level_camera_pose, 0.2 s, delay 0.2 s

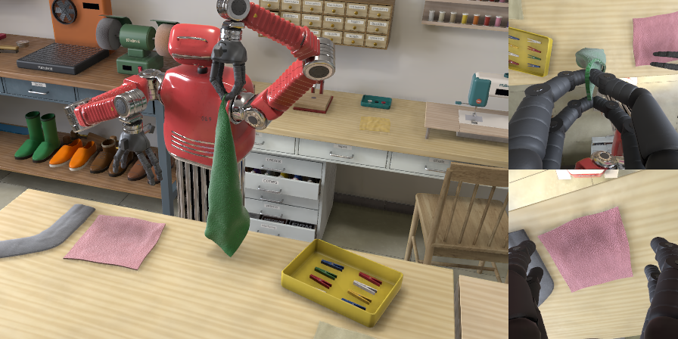R -351 870 1519, 0 100 0, 87 0 -50, 126, tips 18 -74 147, 18 74 147, -18 74 147, -18 -74 147. L -66 570 1433, -7 97 -23, -93 2 38, 0, tips 20 0 145, 18 -10 146, -18 -4 147, -18 5 146. Camera 1074, 1 49 87, 100 -2 0
R412717630500600500587500450126t500500500i500500500m500500500r500500500 L484642608493597477407502538000t500500500i500500500m500500500r500500500

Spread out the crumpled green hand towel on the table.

R412718630500600500587500450126 L486643616494597476401496512000t499475483i500538474m500539470r500462471
